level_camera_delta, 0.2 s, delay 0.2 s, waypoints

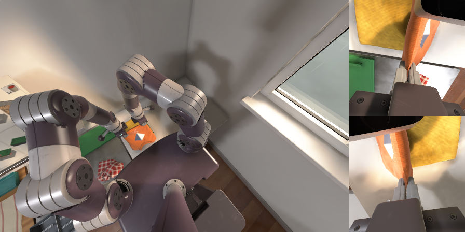R -203 712 301, 3 100 -2, -60 3 80, 6. L -312 711 222, 1 100 -3, 61 -3 -79, 8. Base. Camera 893, 0 90 45, 100 0 0

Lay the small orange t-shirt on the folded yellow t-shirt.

R485520520496500498494 L485520520503500501499 B501500500
